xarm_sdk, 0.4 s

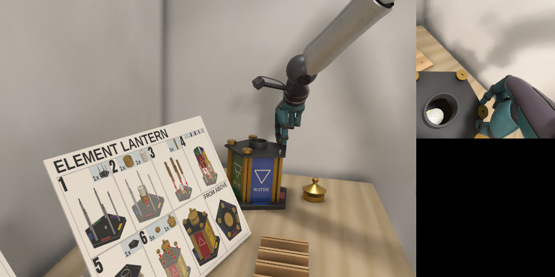R 451 -284 966, 0 0 -100, 20 -98 0, 19, tips 12 20 124, 20 63 127, 7 45 71, -10 42 64, -21 41 57. Base. Camera 432 821 1255, 20 -94 -26, -98 -21 3
arm.set_servo_cartesian([451.0, -283.6, 965.6, 180.0, -0.2, 11.5])
arm.set_gripper_position(165)
arm.move_thumb(11.9, 20.4, 124.0)
arm.move_index(19.7, 63.4, 126.5)
arm.move_middle(6.7, 44.7, 71.2)
arm.move_ring(-9.8, 41.7, 63.7)
arm.move_little(-21.1, 40.9, 57.5)
base.move(0.0, 0.0, 0.0)

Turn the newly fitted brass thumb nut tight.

arm.set_servo_cartesian([450.7, -283.6, 965.7, 180.0, -0.2, 11.5])
arm.set_gripper_position(17)
arm.move_thumb(2.9, 32.9, 124.2)
arm.move_index(28.8, 51.5, 125.7)
arm.move_middle(6.7, 44.7, 70.4)
arm.move_ring(-9.9, 41.7, 63.9)
arm.move_little(-20.9, 40.9, 57.5)
